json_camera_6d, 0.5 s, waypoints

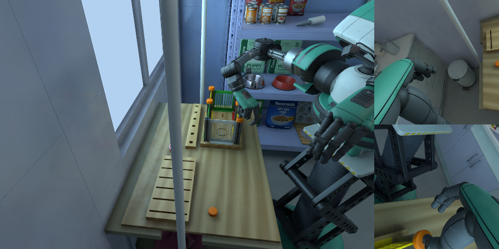R 258 -25 985, 0 80 60, 66 45 -60, 47, tips 15 15 123, 24 77 125, 7 78 125, -10 40 66, -22 39 60. L 323 43 507, 1 81 59, 90 -27 36, 96, tips 15 12 123, 21 -106 124, 4 -106 125, -13 -107 122, -28 -104 102. Base. Camera 754, -1 -81 -59
{"right": {"position": [0.258, -0.025, 0.985], "rotation": [0.752, -0.394, 0.528, 0.659, 0.452, -0.601], "gripper": 0.047, "thumb": [0.015, 0.015, 0.123], "index": [0.024, 0.077, 0.125], "middle": [0.007, 0.078, 0.125], "ring": [-0.010, 0.040, 0.066], "little": [-0.022, 0.039, 0.060]}, "left": {"position": [0.323, 0.043, 0.507], "rotation": [-0.445, -0.521, 0.728, 0.896, -0.268, 0.355], "gripper": 0.096, "thumb": [0.015, 0.012, 0.123], "index": [0.021, -0.106, 0.124], "middle": [0.004, -0.106, 0.125], "ring": [-0.013, -0.107, 0.122], "little": [-0.028, -0.104, 0.102]}, "base": [0.000, 0.000, 0.000]}

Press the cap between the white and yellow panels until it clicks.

{"right": {"position": [0.257, -0.027, 0.985], "rotation": [0.751, -0.399, 0.527, 0.661, 0.433, -0.613], "gripper": 0.045, "thumb": [0.015, 0.018, 0.126], "index": [0.024, 0.077, 0.125], "middle": [0.007, 0.078, 0.125], "ring": [-0.010, 0.040, 0.066], "little": [-0.021, 0.039, 0.060]}, "left": {"position": [0.320, 0.042, 0.507], "rotation": [-0.445, -0.520, 0.729, 0.896, -0.269, 0.354], "gripper": 0.096, "thumb": [0.015, 0.012, 0.123], "index": [0.021, -0.106, 0.124], "middle": [0.004, -0.106, 0.125], "ring": [-0.013, -0.107, 0.122], "little": [-0.028, -0.104, 0.102]}, "base": [0.000, 0.000, 0.000]}
